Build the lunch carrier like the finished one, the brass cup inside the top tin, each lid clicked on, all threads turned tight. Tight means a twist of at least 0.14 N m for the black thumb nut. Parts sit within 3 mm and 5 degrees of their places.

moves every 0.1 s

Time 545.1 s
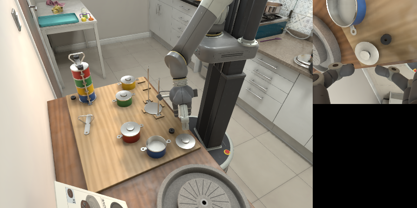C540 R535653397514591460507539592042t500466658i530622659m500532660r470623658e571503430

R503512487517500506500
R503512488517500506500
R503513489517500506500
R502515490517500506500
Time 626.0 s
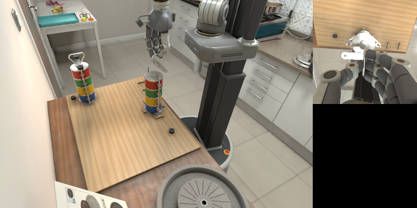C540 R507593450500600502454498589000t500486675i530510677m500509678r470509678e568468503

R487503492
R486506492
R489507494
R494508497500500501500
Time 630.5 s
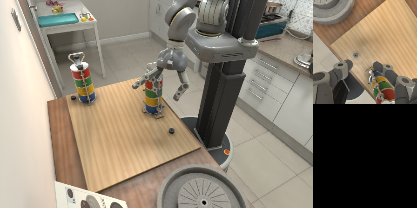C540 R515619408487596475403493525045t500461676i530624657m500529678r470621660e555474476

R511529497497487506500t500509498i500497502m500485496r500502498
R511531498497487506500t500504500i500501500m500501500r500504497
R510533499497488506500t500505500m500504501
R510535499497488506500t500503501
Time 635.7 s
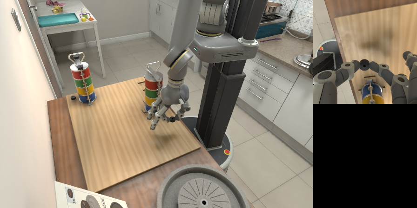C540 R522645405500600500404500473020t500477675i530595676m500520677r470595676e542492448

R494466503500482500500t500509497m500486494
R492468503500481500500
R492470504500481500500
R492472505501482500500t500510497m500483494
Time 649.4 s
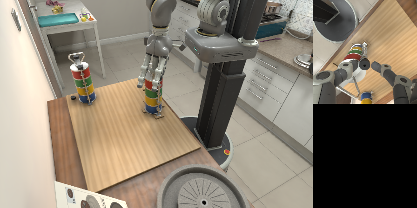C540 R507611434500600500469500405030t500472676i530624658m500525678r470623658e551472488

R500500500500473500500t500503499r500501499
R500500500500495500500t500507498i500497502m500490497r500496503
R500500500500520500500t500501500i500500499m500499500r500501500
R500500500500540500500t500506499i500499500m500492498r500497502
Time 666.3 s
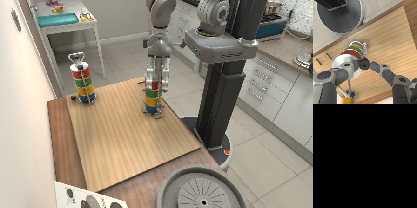C540 R507611433500600500487500401022t500475675i530621659m500521677r470622659e550472488

R500500500500540500500t500506498i500499501m500493498r500500499
R500500500500548500500t500511496i500495504m500486495r500496503
R500500500500549500500t500513495i500492506m500481493r500492506
R500500500500549500500i500492506r500492506
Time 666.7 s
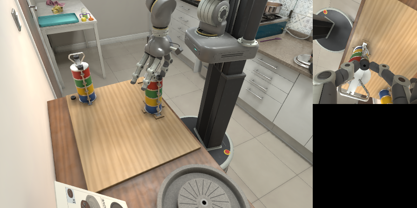C540 R507612434500600500424500435020t500477675i530616663m500520676r470617663e551472487

R500499500500549500500t500513496i500492506r500492506
R500499501500549500500i500492505r500492505
R500500500500549500500i500492505r500492505
R500500500500548500500i500492505m500482493r500492505
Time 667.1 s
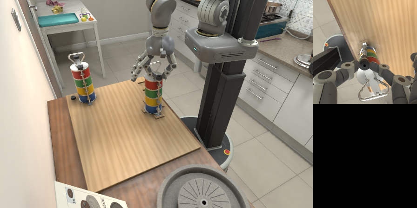C540 R507612434500600500400500504019t500477675i530607669m500520677r470608669e552472486

R500499501500548500500i500492505r500492505
R500499501500545500500t500509497i500495503m500486495r500495503
R500500500500527500500t500503499i500502499m500495499r500501499
R500500500500505500500t500499500i500505497m500501500r500505497
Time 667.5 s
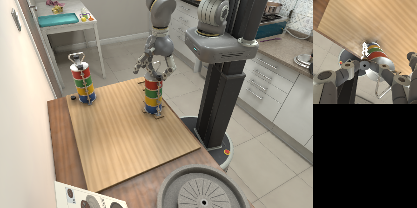C540 R507611434500600500415500553021t500476675i530603672m500520677r470603672e553472486

R500500500500480500500t500498500m500502500
R500500500500461500500t500498500
R500500500500453500500
R500500500500451500500
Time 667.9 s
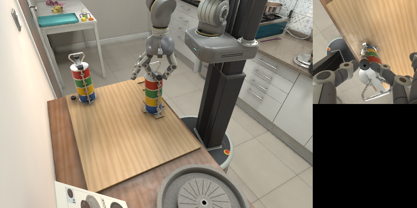C540 R507611434500600500400500498025t500474675i530607670m500522677r470607670e552472486

R500500500500451500500
R500500500500451500500i500505497m500501500r500505497
R500500500500451500500
R500500500500452500500i500507496m500501500r500506496
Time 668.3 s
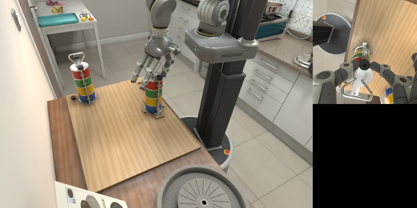C540 R507612434500600500429500430026t500474675i530611667m500523677r470611667e551472487

R500500500500452500500t500499500i500509494m500502500r500509494
R500500500500451500500i500507494r500508494e500500499
R501500500500455500500i500506495m500502501r500507495
R501499500500473500500t500499500i500506495r500505496
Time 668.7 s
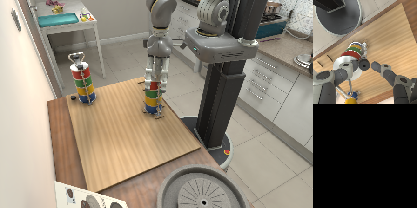C540 R507612433500600500489500401029t500473675i530620661m500525678r470621660e551472487

R499499500500491500500i500505496r500504496
R499500500i500503497r500502498
Rr500503497
Ri500501499r500503497
hold
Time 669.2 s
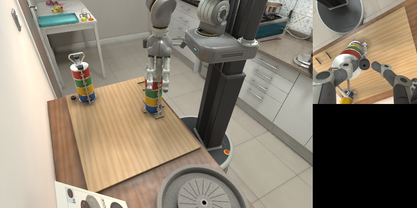C540 R507611433500600500493500400030t500473675i530624657m500526678r470620661e551472488

Rm500499500r500504496
R501500500t500504499i500498502m500493498r500504497
R501500500500512500500t500509498i500495505m500486496r500500499
R500500500500532500500t500514496i500492506m500479493r500496503
R500500500500545500500i500492506m500482493r500492506
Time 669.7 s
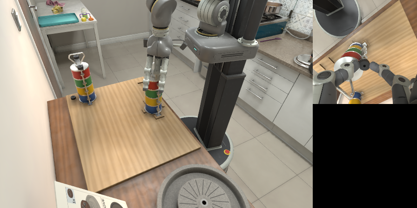C540 R507612433500600500470500405021t500476675i530620661m500520677r470619662e551472487

R500499501500548500500t500513496i500492506m500481493r500492506
R500499501500548500500i500492505r500492506
R500500501500548500500i500492505r500492505
R500500501500549500500i500492505r500492505
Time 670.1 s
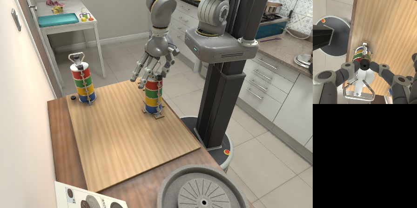C540 R507612433500600500413500450020t500477675i530609668m500520677r470610669e552472486

R500500501500549500500i500492505r500492505
R500500501500548500500i500492505r500492505
R500499501500548500500i500491504
R500499501500549500500
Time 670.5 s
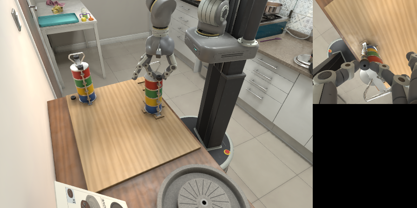C540 R507611434500600500402500522020t500477675i530600674m500520677r470600674e553472485

R500500501500538500500t500506498i500499500m500490497r500500499
R500500500500517500500t500501500i500505498m500500501r500503498
R500500500500492500500t500499500m500501500
R500500501500468500500t500498500m500502500r500502499
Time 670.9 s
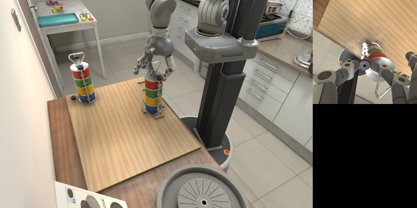C540 R507611434500600500412500548023t500476675i530601673m500522678r470601673e554472485

R500500501500455500500
R500500500500452500500
R500500499500451500500
R500500499500451500500
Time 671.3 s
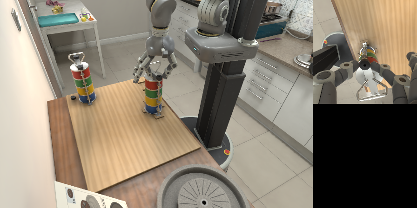C540 R507612434500600500402500479025t500474675i530602673m500523678r470602673e553472486

R500500500500452500500
R500499500500451500500
R500499500500451500500i500507496m500501500r500507496
R500500500500452500500t500499500i500513492m500502500r500513492
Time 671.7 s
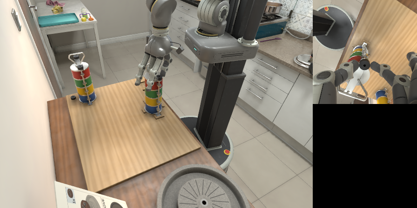C540 R507611434500600500443500418026t500474675i530603672m500523678r470603672e551472487

R500500500500452500500
R500500500500463500500t500501500i500516488m500498500r500516487
R501500500500483500500t500506499i500509493m500491498r500509493
R500500500500508500500t500501500i500509493m500499500r500509493
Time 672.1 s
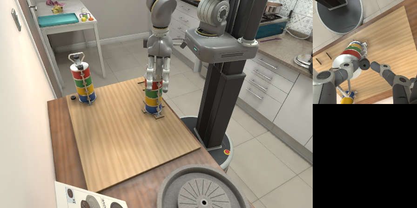C540 R507611433500600500492500400024t500475675i530620661m500522677r470620660e551472488

R500500500500531500500t500506498i500501500m500492497r500501500
R500500500500545500500t500511496i500493506m500485494r500493506
R500500500500549500500t500513495m500481492
R500499501500549500500t500512496i500491507m500482493r500491507
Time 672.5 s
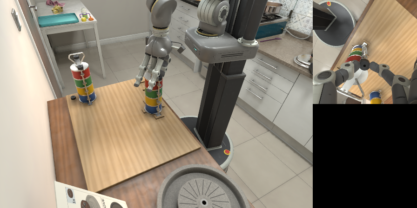C540 R507612433500600500437500422020t500477675i530616665m500520676r470616664e551472487

R500499501500548500500t500512496i500494504m500481493r500494504
R500499501500549500500i500496503r500496503
R500499500500549500500r500498501
R500500501500549500500
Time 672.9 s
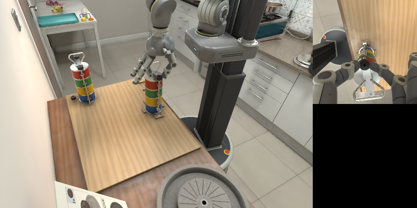C540 R507611434500600500401500486019t500477675i530608670m500520677r470608670e552472486

R500500501500548500500
R500499501500548500500i500499500r500497502
R500499501500537500500t500506498i500499500m500490497r500498501
R500500501500517500500t500501500i500501500m500499500r500500501
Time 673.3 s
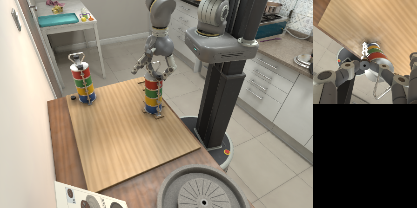C540 R507611434500600500414500551020t500477675i530607671m500520677r470606671e553472485

R500500500500492501500t500499500m500501500
R500500500500469501500t500498500i500501500m500502500r500502499
R500500500500455500500
R500500500500451499500
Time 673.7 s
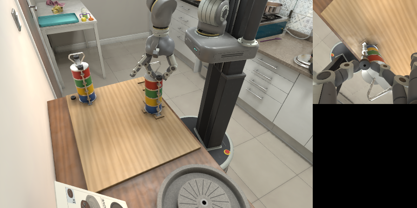C540 R507611434500600500401500516025t500474675i530609669m500523677r470608670e553472486

R500501500500462500500
R500503500500482500500
R500503500
hold
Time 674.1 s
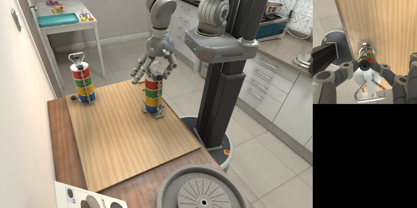C540 R507612434500600500402500481025t500474675i530609670m500523677r470608670e552472485

hold
hold
R500500500500485500500
R500500500500470500500
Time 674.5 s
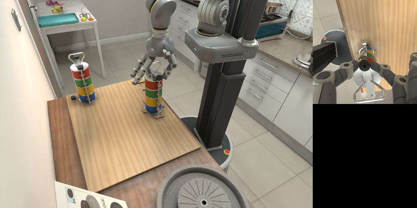C540 R507613434500600500404500472025t500474675i530609670m500523677r470608670e552472486

R500500500500465500500
R500500500500467500500
R500500500500480500500
R500500500500493500500
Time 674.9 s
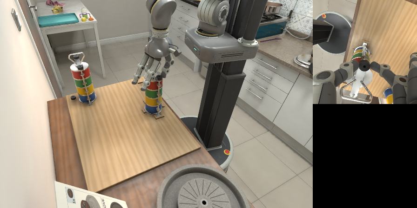C540 R507613434500600500425500434025t500474675i530609670m500523677r470608670e551472486

hold
Rt500503501i500516487m500498501r500517487
Rm500497501
Rt500499500m500501500
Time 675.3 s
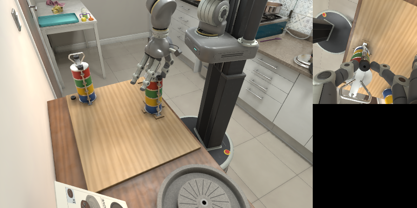C540 R507613433500600500426500433024t500475676i530618663m500522678r470620662e551472486

Rt500507497i500505496m500488495r500502498
Rt500516493i500499501m500475489r500496503
Rt500522491i500494505m500467484r500493506
R500499501500503500500i500491507r500492506
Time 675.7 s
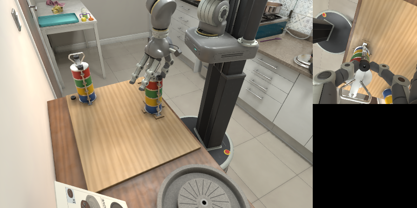C540 R507613433500600500426500433020t500476675i530619662m500519677r470619661e551472486

R500499501500516500500t500522491i500491507m500468485r500492506
R500499501500529500500i500493505r500492506
R500499501500534500500i500495503r500492505
R500499500500533500500t500516494i500498501m500475490r500495503
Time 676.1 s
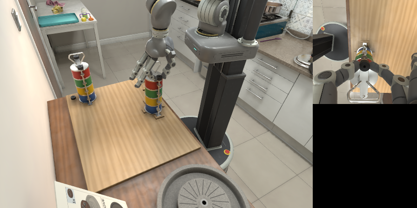C540 R507613434500600500407500464019t500477675i530609669m500519677r470610669e551472486

R500499500500521500500t500506498i500502499m500491497r500501499
Rt500499500i500504498m500501500r500506496
Rt500498500m500502500
Rt500498500
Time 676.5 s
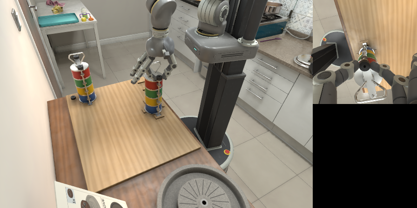C540 R507613434500600500402500482023t500475675i530612668m500522678r470612667e552472485

hold
hold
hold
R500500500500485500500
R500500500500470500500
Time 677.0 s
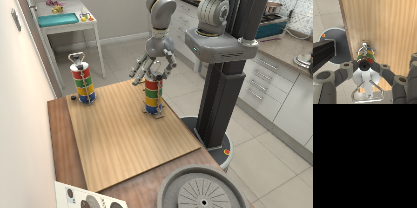C540 R507612434500600500406500466025t500474675i530610669m500522677r470613666e552472486

R500500500500464500500
R500500501500467500500
R500500500500480500500
R500500500500493500500
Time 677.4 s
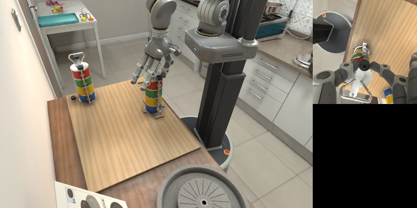C540 R507613434500600500426500433025t500474675i530610669m500522677r470613666e551472486

R500500500
Rt500503501i500515488m500497501r500512490
Rt500504501
Rt500499500m500501500
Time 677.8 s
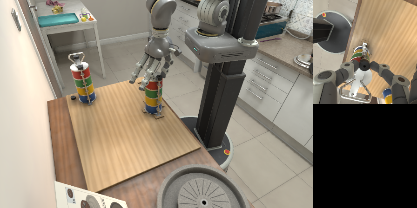C540 R507612434500600500426500433023t500475676i530622659m500521679r470622659e551472486

Rt500507497i500503498m500488495r500501500
Rt500515494i500496503m500475489r500495504
Rt500522491i500491507m500467484r500493506
R500500500500503500500i500490508r500492506
